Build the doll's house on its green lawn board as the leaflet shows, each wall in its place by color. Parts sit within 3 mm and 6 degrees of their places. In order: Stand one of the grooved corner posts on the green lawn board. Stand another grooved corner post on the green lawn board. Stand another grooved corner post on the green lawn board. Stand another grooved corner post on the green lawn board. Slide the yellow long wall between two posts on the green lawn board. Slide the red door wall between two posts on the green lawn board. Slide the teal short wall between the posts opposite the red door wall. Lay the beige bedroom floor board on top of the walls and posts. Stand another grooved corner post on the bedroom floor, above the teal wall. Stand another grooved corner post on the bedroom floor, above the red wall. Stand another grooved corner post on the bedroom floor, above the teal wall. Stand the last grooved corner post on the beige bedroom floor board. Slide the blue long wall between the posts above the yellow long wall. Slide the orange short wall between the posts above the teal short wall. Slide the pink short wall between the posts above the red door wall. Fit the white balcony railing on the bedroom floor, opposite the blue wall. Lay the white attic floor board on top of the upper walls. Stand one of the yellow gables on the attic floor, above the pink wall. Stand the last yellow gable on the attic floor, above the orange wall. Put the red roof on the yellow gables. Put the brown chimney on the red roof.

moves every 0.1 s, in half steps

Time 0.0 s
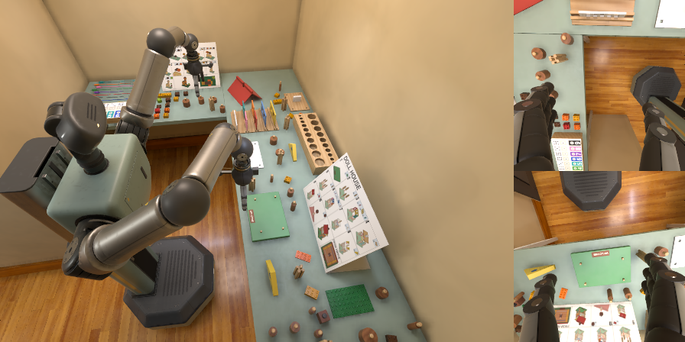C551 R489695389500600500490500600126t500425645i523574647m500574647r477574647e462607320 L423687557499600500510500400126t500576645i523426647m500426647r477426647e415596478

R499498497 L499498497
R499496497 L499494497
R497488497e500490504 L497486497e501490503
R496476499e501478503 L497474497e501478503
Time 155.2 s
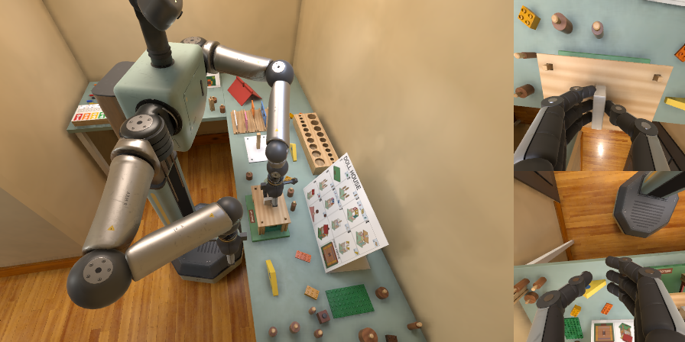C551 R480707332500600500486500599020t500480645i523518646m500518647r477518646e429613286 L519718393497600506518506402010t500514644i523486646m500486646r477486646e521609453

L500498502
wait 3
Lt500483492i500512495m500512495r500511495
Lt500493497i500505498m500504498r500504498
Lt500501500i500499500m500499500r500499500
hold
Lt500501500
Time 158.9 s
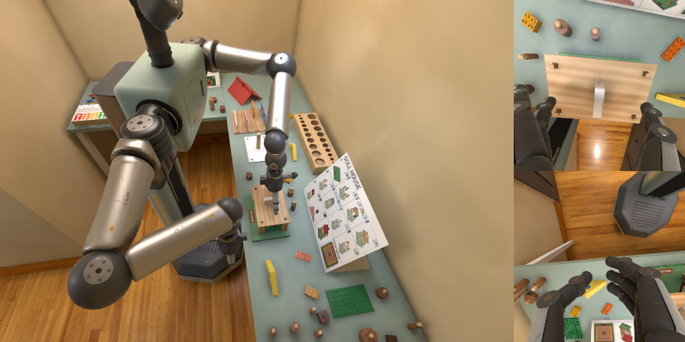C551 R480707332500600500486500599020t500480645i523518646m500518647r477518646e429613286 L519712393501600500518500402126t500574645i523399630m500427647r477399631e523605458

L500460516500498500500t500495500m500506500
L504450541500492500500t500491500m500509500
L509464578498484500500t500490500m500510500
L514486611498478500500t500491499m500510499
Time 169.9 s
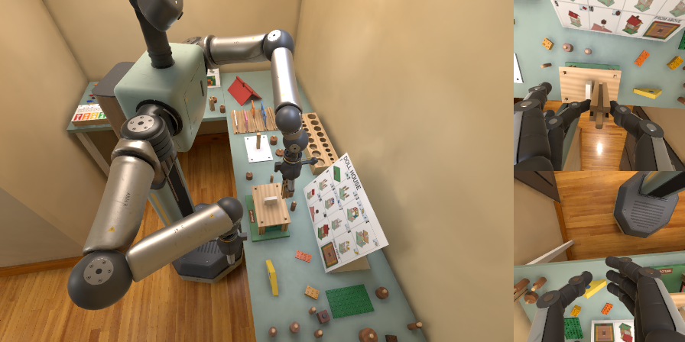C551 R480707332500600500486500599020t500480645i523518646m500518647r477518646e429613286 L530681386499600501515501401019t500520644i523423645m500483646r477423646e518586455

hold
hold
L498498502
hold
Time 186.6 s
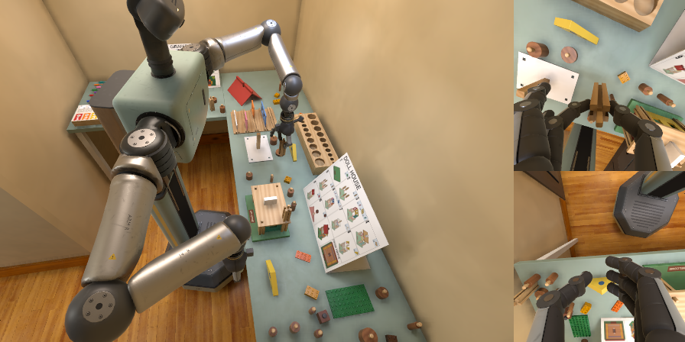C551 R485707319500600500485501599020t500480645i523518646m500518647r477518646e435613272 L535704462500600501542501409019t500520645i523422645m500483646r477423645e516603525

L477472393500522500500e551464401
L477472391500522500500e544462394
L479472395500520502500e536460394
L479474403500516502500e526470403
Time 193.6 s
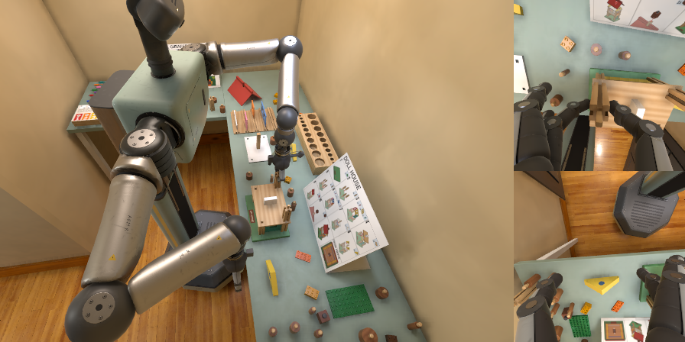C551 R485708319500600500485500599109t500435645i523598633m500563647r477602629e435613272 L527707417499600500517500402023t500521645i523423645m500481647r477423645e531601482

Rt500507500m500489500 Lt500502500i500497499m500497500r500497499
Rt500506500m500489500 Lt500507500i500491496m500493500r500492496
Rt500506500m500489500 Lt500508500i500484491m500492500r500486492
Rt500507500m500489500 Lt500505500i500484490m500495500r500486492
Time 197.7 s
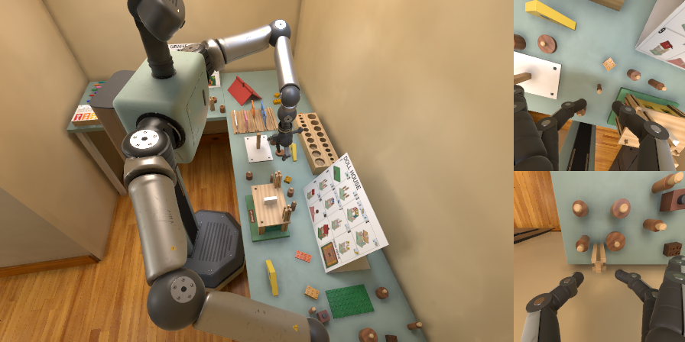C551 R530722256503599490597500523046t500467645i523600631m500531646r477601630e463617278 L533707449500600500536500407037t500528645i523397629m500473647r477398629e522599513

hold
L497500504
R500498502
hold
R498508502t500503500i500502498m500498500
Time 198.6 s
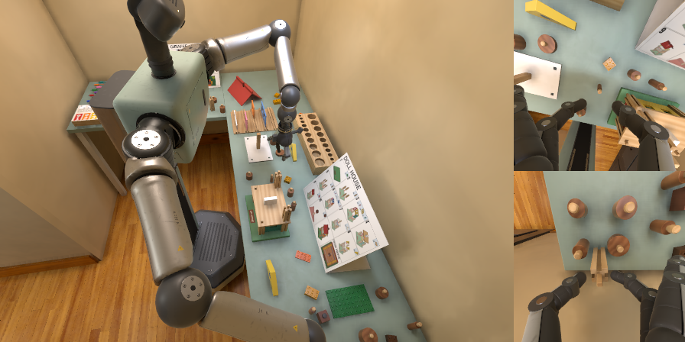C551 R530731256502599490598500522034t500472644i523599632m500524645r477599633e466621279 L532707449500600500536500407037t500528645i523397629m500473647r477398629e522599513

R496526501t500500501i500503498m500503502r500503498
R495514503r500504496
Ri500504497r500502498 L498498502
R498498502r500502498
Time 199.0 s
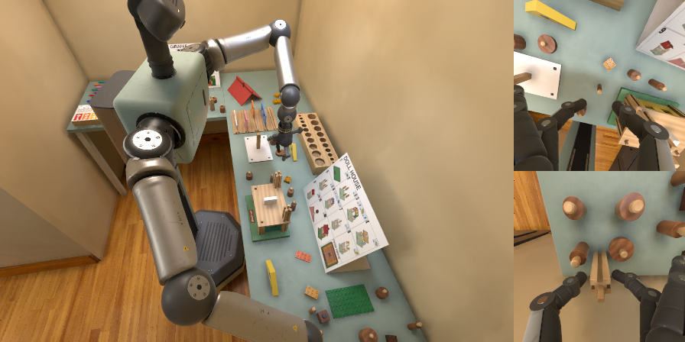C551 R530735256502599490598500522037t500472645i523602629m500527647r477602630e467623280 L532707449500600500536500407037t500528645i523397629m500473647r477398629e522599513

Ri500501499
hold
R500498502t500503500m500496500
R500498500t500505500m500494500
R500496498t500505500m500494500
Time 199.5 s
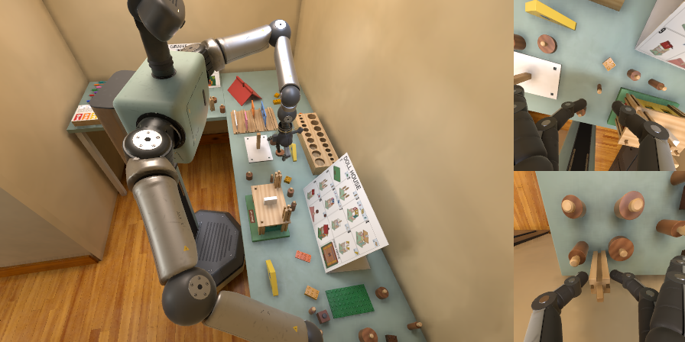C551 R530736256502599490598500522030t500475645i523601631m500523647r477603629e467623280 L533707449500600500536500407037t500528645i523397629m500473647r477398629e522599513

Rt500505500m500494500
Rt500505500m500494500
Rt500505500m500494500
Rt500503499m500494498
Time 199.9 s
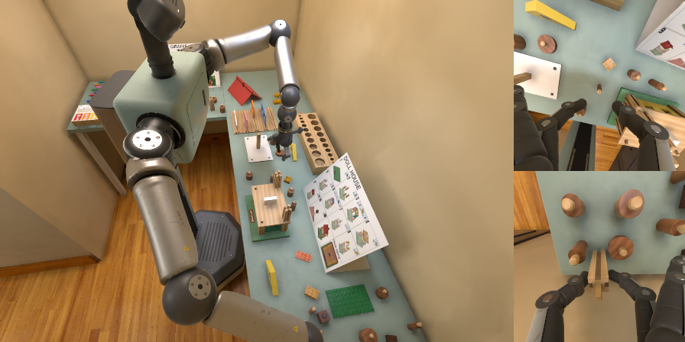C551 R530735256502599490598500522023t500479645i523601631m500519648r477603629e467623280 L532707449500600500536500407037t500528645i523397629m500473647r477398629e522599513

Rt500512495i500499500m500480491r500496504
Rt500521491i500496503m500468483r500494505
Rt500523489i500494505m500467481r500494505
Rt500524489i500495504m500466481r500494505
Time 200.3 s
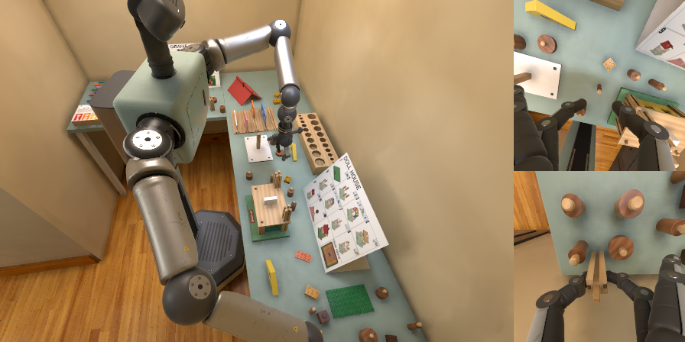C551 R530735256502599490598500522015t500481644i523594637m500514645r477597634e467623280 L532707449500600500536500407037t500528645i523397629m500473647r477398629e522599513

Ri500496503r500494505
R497486504r500493505
R499458504500498500500i500497502r500494504
R499434504500490500500
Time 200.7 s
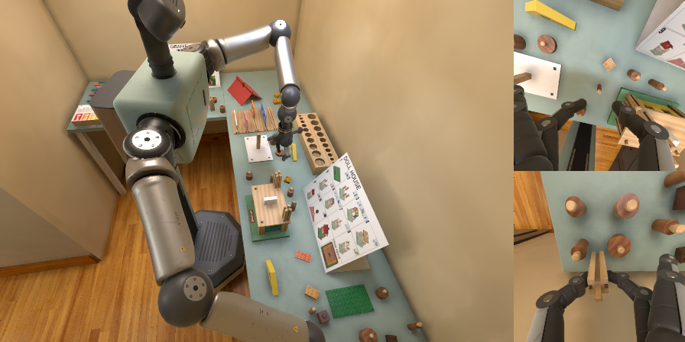C551 R530730256502599490597500523016t500481644i523590640m500515646r477590639e466622280 L533707449500600500536500407037t500528645i523397629m500473647r477398629e522599513

R500422510502472500500r500495503
R503422517502458502500
R505428519502452502500i500498501m500465480r500495503
R507436519502452500500
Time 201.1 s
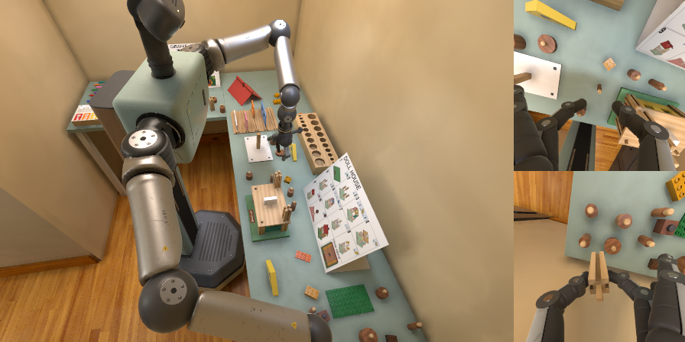C551 R531714259505600492585500553017t500481644i523588641m500516646r477585642e461615277 L532707449500600500536500407037t500528645i523397629m500473647r477398629e522599513

R505442517502452500500e495474495
R505444517502452500500i500497502r500498501e498472498
R505442517502452500500
R503442517502452500500
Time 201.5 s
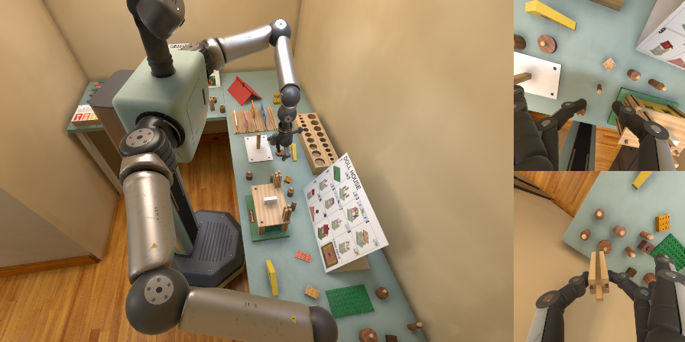C551 R533703262507600495564499577017t500481644i523586642m500516646r477583643e458609276 L533707449500600500536500407037t500528645i523397629m500473647r477398629e522598513

R503442517500454500500i500499500r500499500
R505440519500452498500
R505440519500454498500r500498501
R505440519500458498500i500498501r500497501e502478502
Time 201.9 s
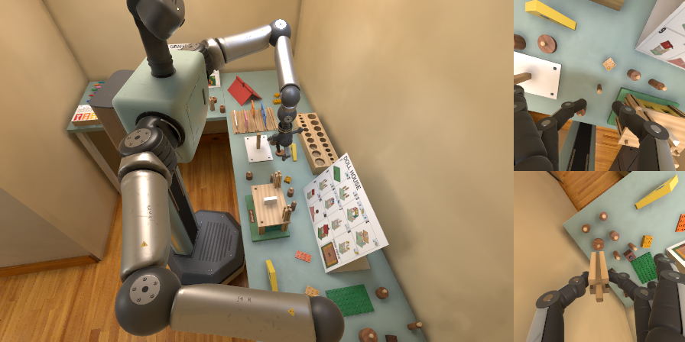C551 R534689266509600498529499596017t500481644i523584642m500516646r477581644e455606275 L532707449500600500536500407037t500528645i523397629m500473647r477398629e522598513

R505446517500466498500i500496502e507470505
R504456513500474500500e509472506
R500468510498482500500t500519492i500497501m500470484r500498501e506484503
R499480508500490500500t500513495i500496501m500479490r500497501e506486503
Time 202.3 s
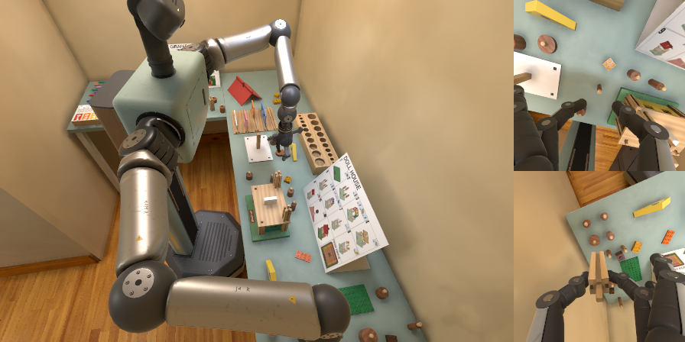C551 R535682268510599500512499599017t500481644i523580644m500516646r477578645e455601276 L533706449500600500536500407037t500528645i523397629m500473647r477398629e522598513

Rt500510497i500497501m500483493
Ri500498501r500499500
Rr500501500
hold
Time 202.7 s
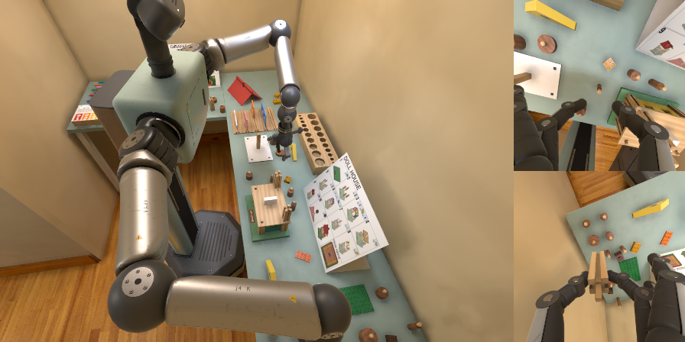C551 R535681268510599500511499599019t500480645i523577645m500516646r477577645e455600276 L532707449500600500536500407037t500528645i523397629m500473647r477398629e522599513

B499501501
B495506503
B488513507
B481521511
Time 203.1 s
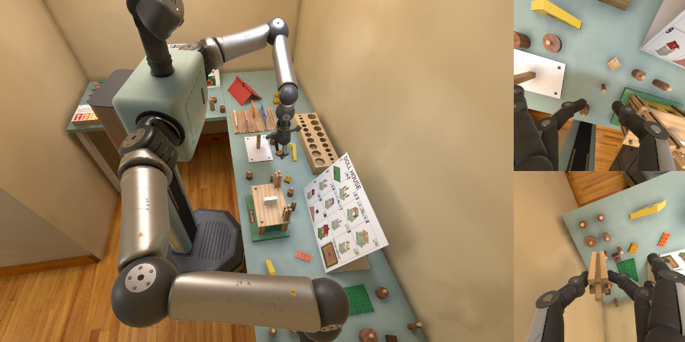C551 R535682273510600501509498600019t500480645i523577646m500516646r477577646e454600279 L530707454500600500538500407037t500528645i523397629m500473647r477398629e519598517

B474529516
B469535519
B464540522
B460544524
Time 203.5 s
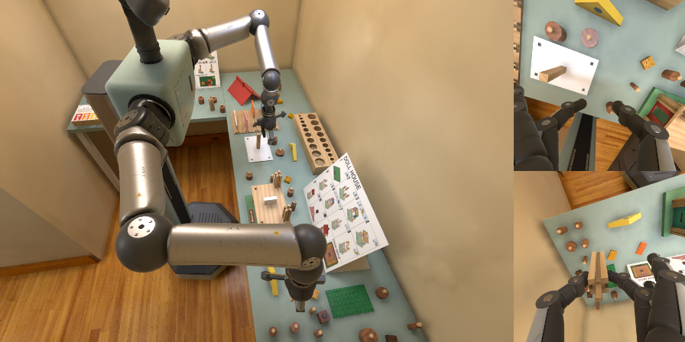C551 R530681299510599501503499600019t500480645i523577646m500516646r477577646e450600297 L514707479500600500543500410037t500528645i523397629m500473647r477398629e502598538

B457547526
B456548526
B455549527
B456548527
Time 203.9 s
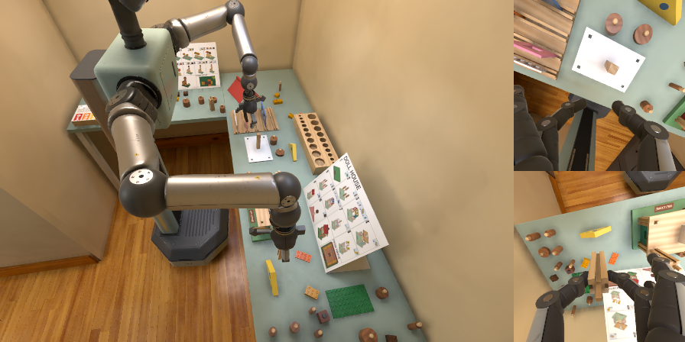C551 R522681331510599502495499600019t500480645i523577646m500516646r477577646e443600322 L491707509500600500551500414037t500528645i523397629m500473647r477398629e475598567

B457546526
B460544524
B464540522
B469534519
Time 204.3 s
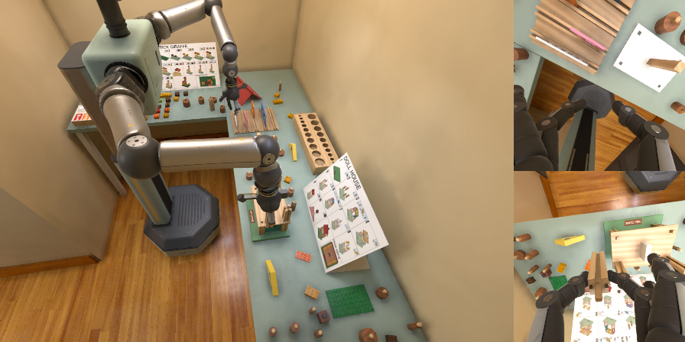C551 R512680358510599502488499599019t500480645i523577646m500516646r477577646e435600345 L469707534500600499557499418037t500528645i523397629m500473647r477398629e448599591

B475528516
B481522512
B488514507
hold
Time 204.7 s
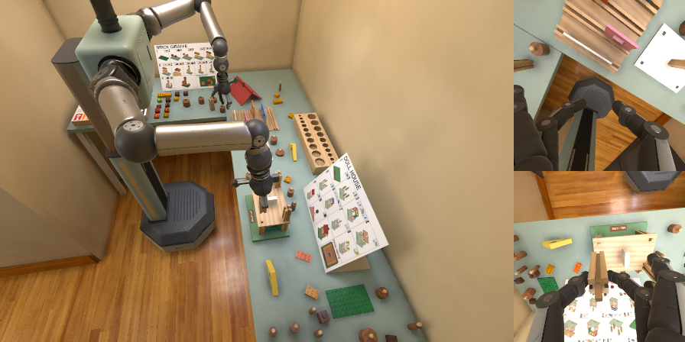C551 R508680370510599502485499599019t500480645i523577646m500516646r477577646e430600357 L460707544500600499559499419037t500528645i523397629m500473647r477398629e434599602

hold
hold
hold
hold
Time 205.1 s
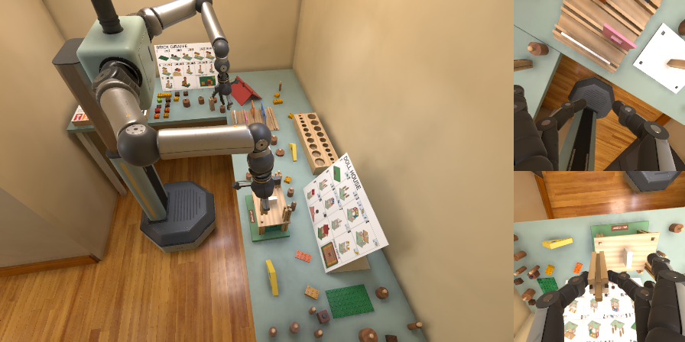C551 R509682369509600503485498599019t500480645i523577646m500516646r477577646e430600357 L460707543500600500559500419037t500528645i523397629m500473647r477398629e434599602

hold
R496494505
hold
hold
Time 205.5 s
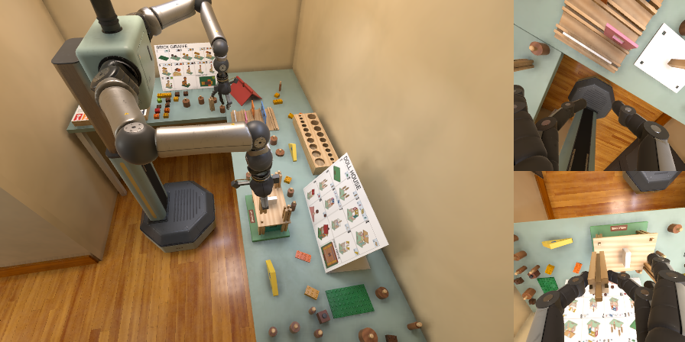C551 R508681370510599503485499599019t500480645i523577646m500516646r477577646e430600357 L460707544500600500559500419037t500528645i523397629m500473647r477398629e434599603

hold
R498520504
R498538505
R499542506
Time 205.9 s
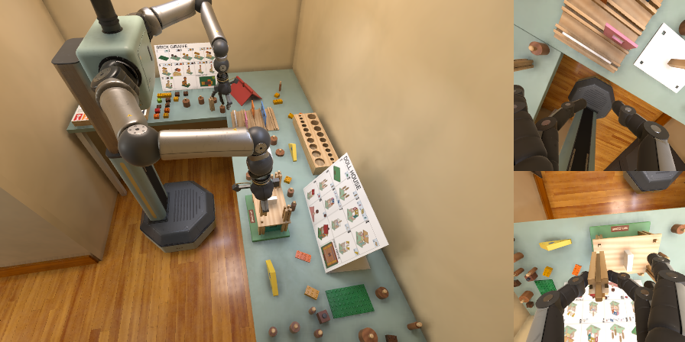C551 R509687370509600503485499599019t500480645i523577646m500516646r477577646e430601357 L460707544500600500559500419037t500528645i523397629m500473647r477398629e434599603

R500534504
R499524502
R499514502
hold
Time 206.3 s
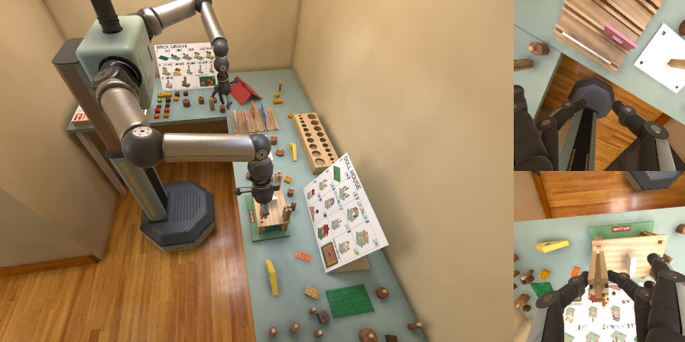C551 R509692370509600503485499599019t500480645i523577646m500516646r477577646e431603357 L460707544500600500559500419037t500528645i523397629m500473647r477398629e434599603

R497500503
hold
hold
R496508505500498500500
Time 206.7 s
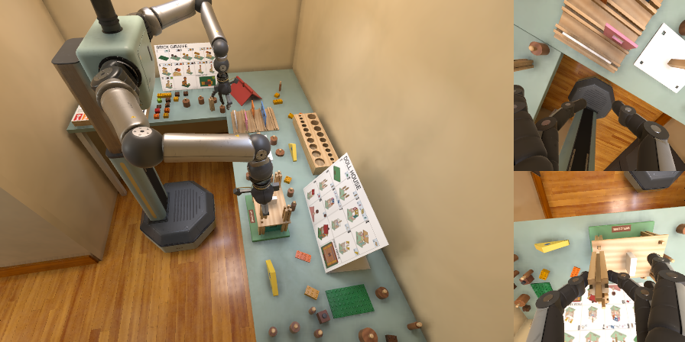C551 R509692370510599503485499599019t500480645i523577646m500516646r477577646e431603357 L460707544500600500559500419037t500528645i523397629m500473647r477398629e434599603

R494522508
R493528506500498500500
R497526503500498500500
R497522503
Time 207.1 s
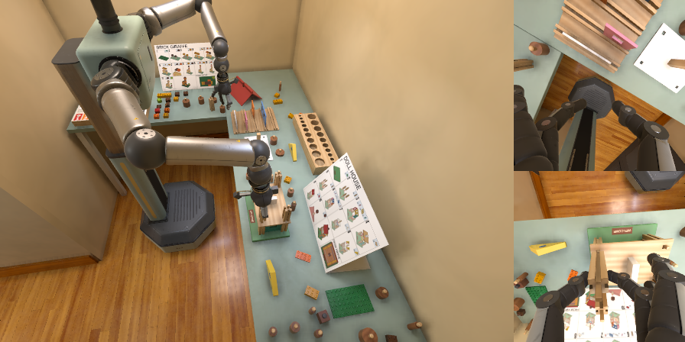C551 R509699371509600503483499599019t500480645i523577646m500516646r477577646e432605357 L460707544500600500559500419037t500528645i523397629m500473647r477398629e434599603

R497514503
R497508503
R497504501
R497502501
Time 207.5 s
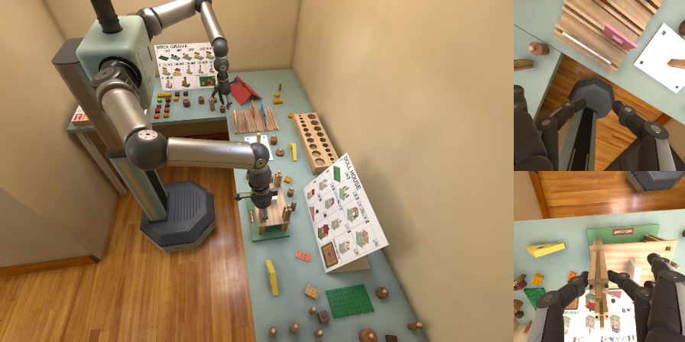C551 R509701371509600503483499599019t500480645i523577646m500516646r477577646e432606358 L460707544500600500559500419037t500528645i523397629m500473647r477398629e434599603

hold
hold
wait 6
R499498502497498501500
R499502502
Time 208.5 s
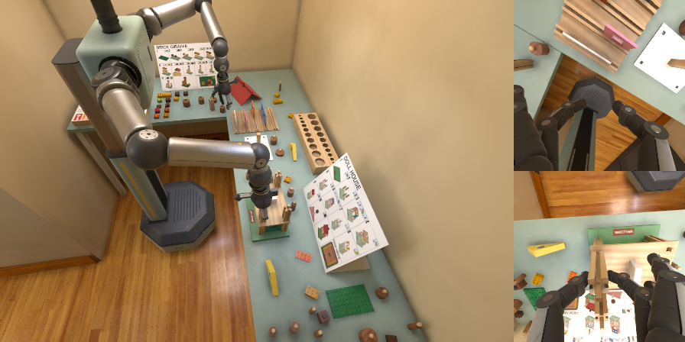C551 R509701371509600502483499599019t500480645i523577646m500516646r477577646e433606358 L460707544500600500559500419037t500528645i523397629m500473647r477398629e434599603

R498508504
R497508503
R497508501
R497508501
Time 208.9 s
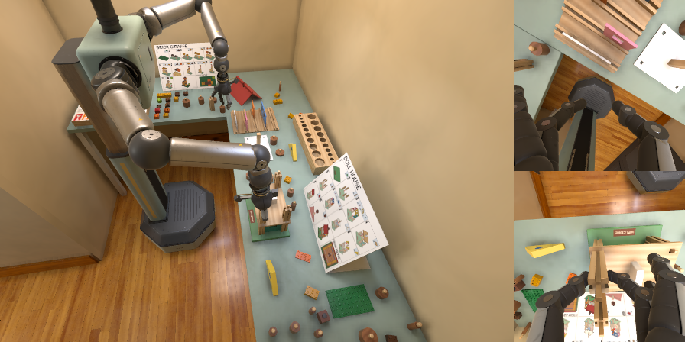C551 R509704371509600502483499598019t500480645i523577646m500516646r477577646e434607358 L460707544500600500559500419037t500528645i523397629m500473647r477398629e434599603

R497508501
R497508501
R497508501
R497508501
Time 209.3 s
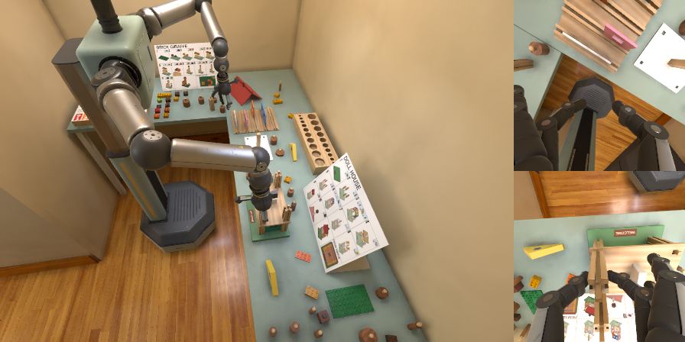C551 R509706371509600502483499598018t500480645i523577646m500516646r477577646e434607359 L460707544500600500559500419037t500528645i523397629m500473647r477398629e434598603

R497496501t500514495i500501500m500481492
R497496501m500480491
hold
hold
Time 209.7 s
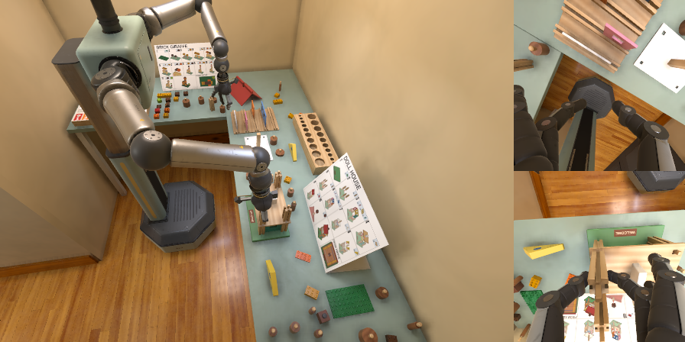C551 R509706371509600502483499598018t500480645i523578645m500516646r477577646e434607359 L460707544500600500559500419037t500528645i523397629m500473647r477398629e434599603

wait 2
Rt500510497m500486495 Lt500502500m500498500
Rt500502499m500497499 Lt500504500m500496500
Rt500499500m500501500 Lt500504500
hold
Rt500499500
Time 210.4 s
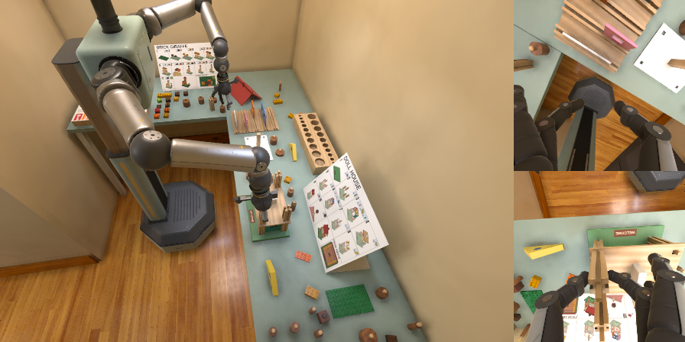C551 R509706371509600502483499598022t500478645i523578645m500518647r477577646e434607359 L460707544500600500559500419045t500532645i523397629m500470647r477398629e434599603

Rt500499500m500500499
Rt500496500m500503500
Rt500492500i500510494m500509500r500511495
Ri500517490r500514492
Rt500497500i500517489m500505500r500517489
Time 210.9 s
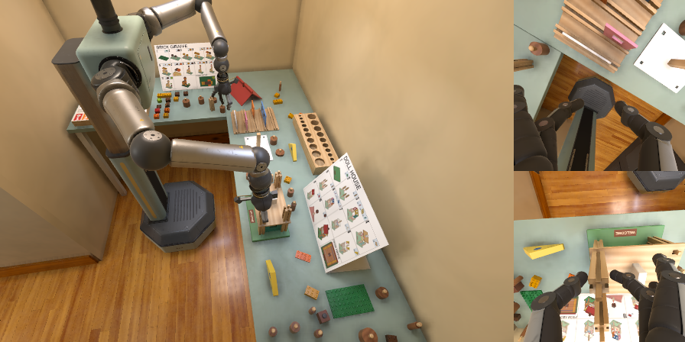C551 R509706371509600502483499598032t500473645i523583643m500523647r477583643e434607359 L460707544500600500559500419045t500532645i523397629m500469647r477398629e434599603

Ri500513491r500514490
Ri500509493r500511492
Ri500506495r500507494
Ri500504497
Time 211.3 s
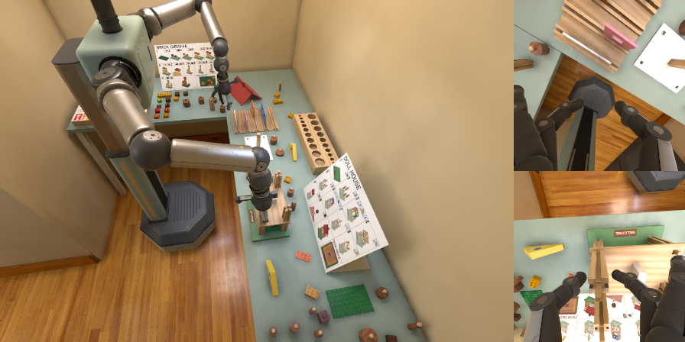C551 R509706371509600502483499598037t500471645i523600631m500526647r477601630e434607359 L460707544500600500559500419045t500532645i523397629m500469647r477398629e434599603

hold
hold
R497488503r500502498
R497460503
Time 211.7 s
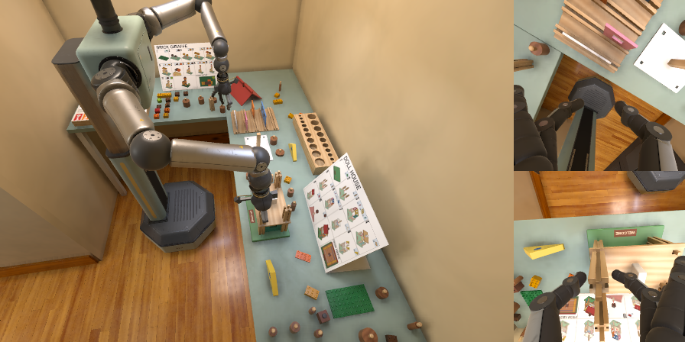C551 R509706371509600502483499598037t500471645i523603629m500526647r477598633e434607359 L460707544500600500559500419045t500532645i523397629m500469647r477398629e434599603

R490434507r500505496 L493502510500496500500
R471426520499498502500 L478508534500480500500
R445438535499494502500r500506494 L463516558500462500500
R416474550498492504500r500503497 L456520574498448499500
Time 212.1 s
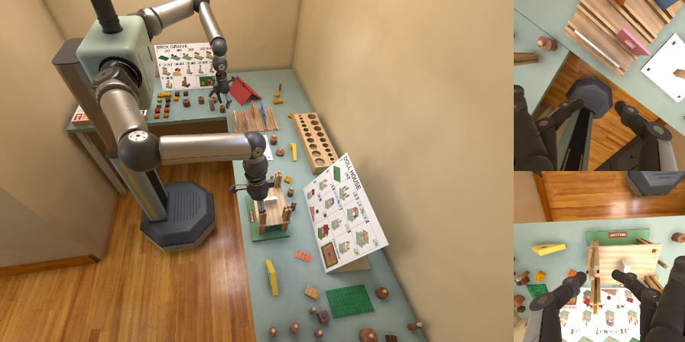C551 R503692375508600502480500598037t500471645i523602629m500526647r477601631e427604355 L456709550500600500570500429045t500532645i523397629m500469647r477398629e429600609

R397506559498490505500r500503497 L454522578498440499500
R391520563499488506500 L456522574500436500500
R393522562500486504500 L460520570502436501500e438514545
R393524562499486506500 L461520568500436500500e433510542
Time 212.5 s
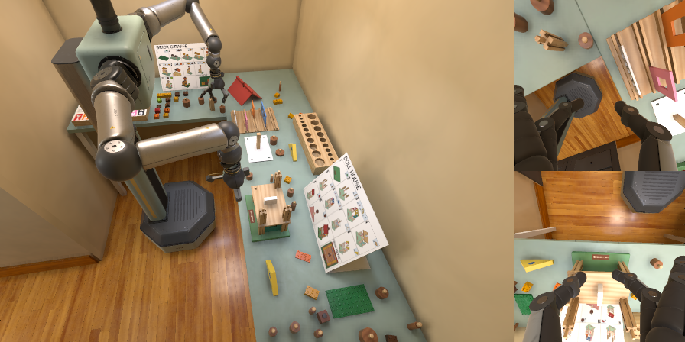C551 R481695388505600501472501596037t500471645i523602629m500526647r477601631e416608349 L447713567500600500595500469045t500532645i523397629m500469647r477398629e414605621

R394524560499486506500 L461520568500436500500e424524543
R402520557500488504500 L459520572500436500500e418534540
R411518552500490504500 L458520573500436500500
R423518544500492504500 L460520570500442500500
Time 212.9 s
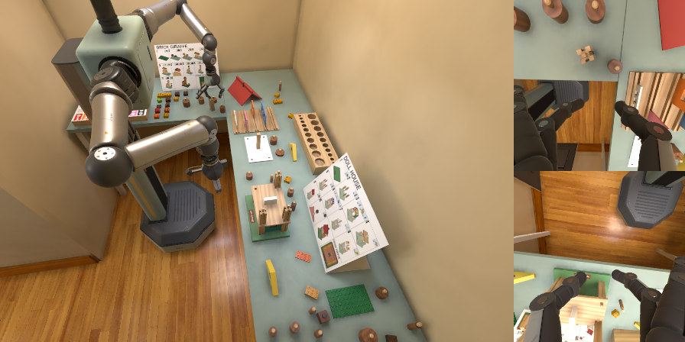C551 R460700400502600500463501593037t500471645i523602629m500526647r477601631e411611348 L438718582500600500598500517045t500532645i523397629m500469647r477398629e395610630

R436522535500494504500 L462520564500450500500
R454524525 L469516554500462500500
R468524518501498503500 L476510540500474500500
R481520509 L484506526502482501500
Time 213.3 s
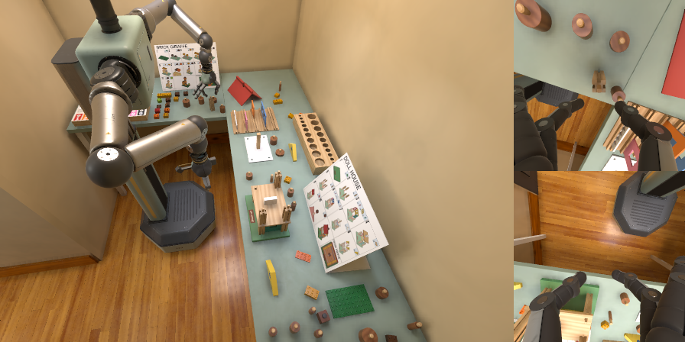C551 R449705406500600500460500592037t500471645i523602629m500526647r477601631e411612348 L431722594500600500589500546045t500532645i523397629m500469647r477398629e381613633

R489514504500498500500 L491504516502490501500
R497508501 L495502506500496500500
R498502499
hold
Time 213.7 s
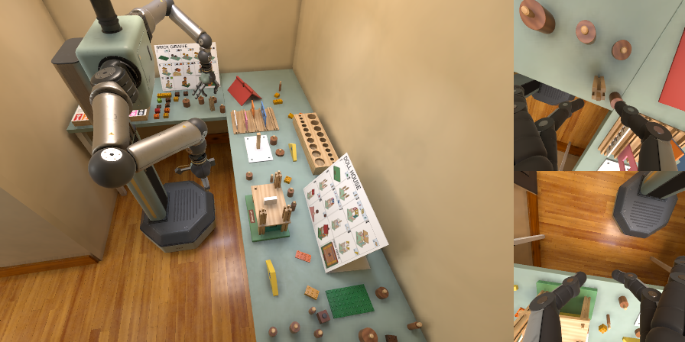C551 R448707406500600500460500592037t500471645i523602629m500526647r477601631e412612348 L430723596500600500586500551045t500532645i523397629m500469647r477398629e379613634

hold
hold
hold
R499500497
L499498497
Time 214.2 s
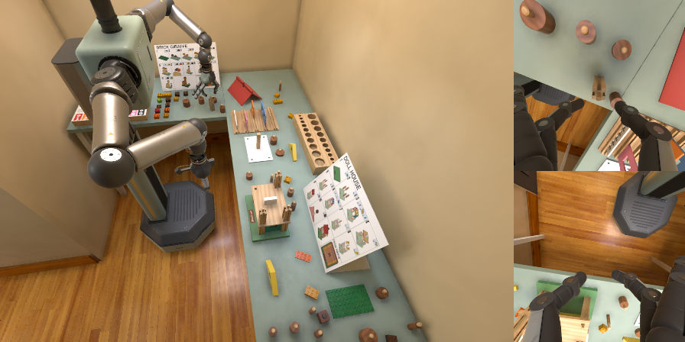C551 R448707406500600500460500591037t500471645i523602629m500526647r477601631e412612348 L430722596500600500586500550045t500532645i523397629m500469647r477398629e379613634

hold
hold
L498526499501500498500t500499500m500501500
L498550499t500496500m500504500
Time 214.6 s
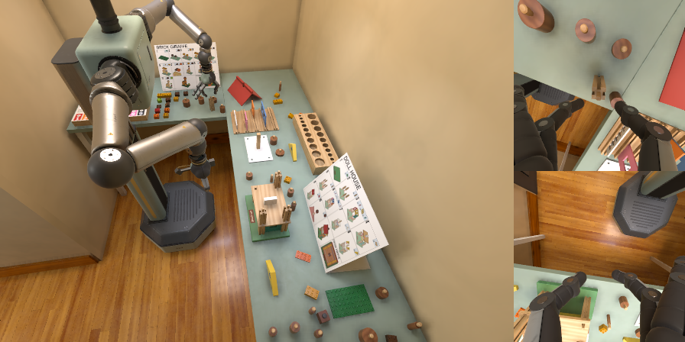C551 R448707406500600500460500592037t500471645i523602629m500526647r477601631e412612348 L430725596500600500586500550045t500532645i523397629m500469647r477398629e380614634

L497554501t500493499i500502502m500510498r500501501
L497546501t500499500i500500501m500501500r500499500
L498532499t500497499m500504499
L498520499t500500501m500498501
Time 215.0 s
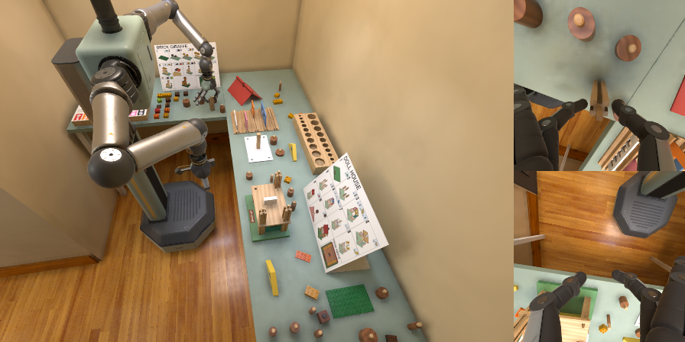C551 R448707406500600500460500592037t500471645i523602629m500526647r477601631e412612348 L430735596500600501586500550036t500528645i523398630m500475646r477397629e385617633

L498508499t500500501
Lt500501500i500499499
hold
hold
L497498503t500495500m500504500
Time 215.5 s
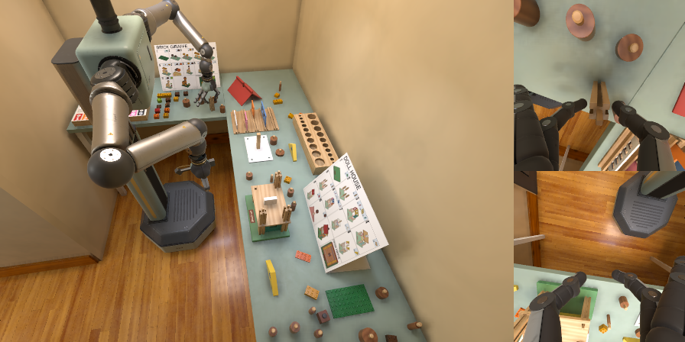C551 R448707406500600500460500592037t500471645i523602629m500526647r477601631e412612348 L430736596500600501586499550037t500529645i523399631m500474647r477399630e385617632

L494500504m500505500
L494500504t500495500m500505500
Lt500495500m500505500
Lt500495500m500505500
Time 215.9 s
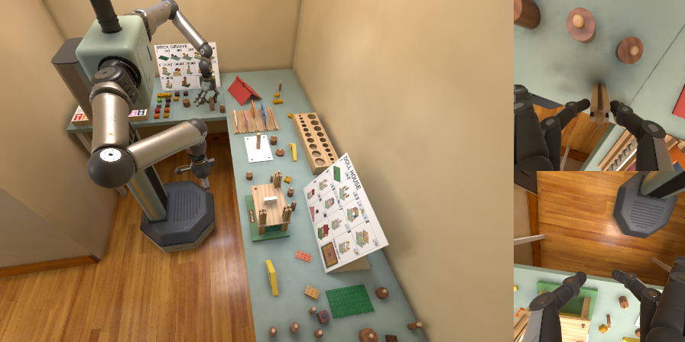C551 R448707406500600500460500592037t500471645i523602629m500526647r477601631e412612348 L429736597500600501586499550028t500524645i523399631m500478647r477399630e384617633

Lt500495500m500505500
Lt500499500m500502500
Lt500492497i500500499m500513495r500501500
Lt500484493i500503502m500525488r500503503
